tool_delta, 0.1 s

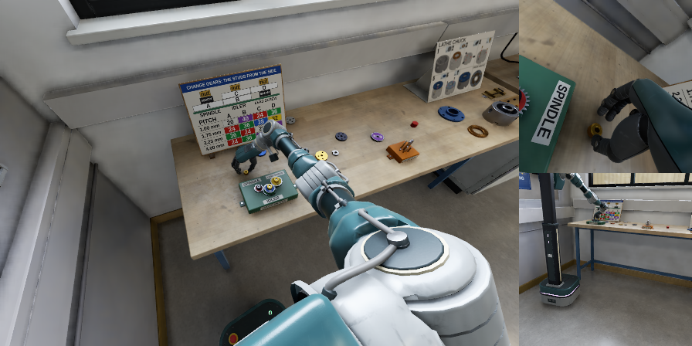R -64 712 529, -9 100 -2, -98 -9 -17, 28, tips 15 25 124, 24 68 126, 6 68 125, -10 40 66, -21 39 60. Base. Head -30 54. Camera 1597, 0 81 58, 100 0 0

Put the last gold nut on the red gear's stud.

R500499511500500500501t500500500i500500500m500500500r500500501l500500501 E500500
